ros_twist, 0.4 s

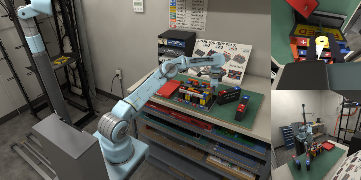R 716 -244 132, 0 -1 -100, -94 -35 0, 25. Base. Camera -374 -525 836, 64 54 -54, 60 -80 -9

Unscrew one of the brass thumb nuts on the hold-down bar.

twist: {linear: {x: -0.017, y: 0.017, z: 0.000}, angular: {x: -0.01, y: 0.01, z: 2.02}}
gripper: {position: 0.000}
cmd_vel: {linear: {x: 0.000, y: 0.000}, angular: {z: 0.000}}
